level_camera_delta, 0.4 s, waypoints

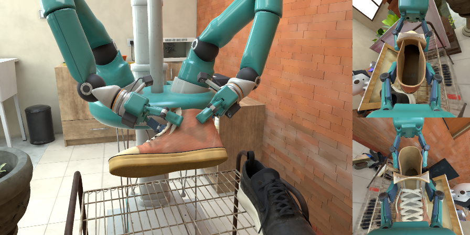R -7 221 672, 90 42 -13, 22 -68 -70, 65. L 54 220 693, -68 41 -61, -22 68 70, 61. Camera 1057, 0 28 96, 100 1 0

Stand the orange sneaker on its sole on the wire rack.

R494507459549498516490 L492502457549499513490
